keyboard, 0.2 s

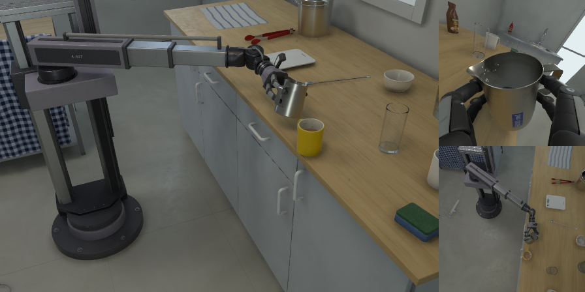R 216 682 1277, 45 22 -87, -78 -37 -50, 76, tips 18 -47 147, 18 46 147, -18 47 147, -18 -48 147. Camera 792, -2 56 83, 100 4 0

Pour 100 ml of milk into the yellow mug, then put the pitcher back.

> d35 f5 w16 i3 q7 l2 x15
